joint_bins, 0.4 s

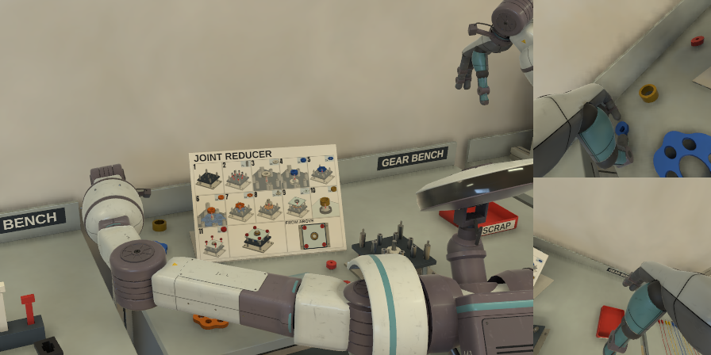R joints 149 41 -56 92 -102 113 -135, 720 -221 459, 0 0 -100, 100 0 0, 119, tips 21 -13 152, 30 130 154, 6 130 155. L joints 125 68 -82 61 94 -57 -12, 869 705 5, 1 0 -100, -100 5 -1, 21, tips 24 -30 133, 25 -87 135, 8 -54 93. Torso joints 246. Base. Camera -961 575 959, 91 -14 -39, -14 -99 2

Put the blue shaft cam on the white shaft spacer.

128 128 128 128 128 128 128 255 128 128 128 128 128 128 128 128 128 125 127 128 127 128 130 127 44 128 128 128 128 128 128 128 128 128 128 128 128 128
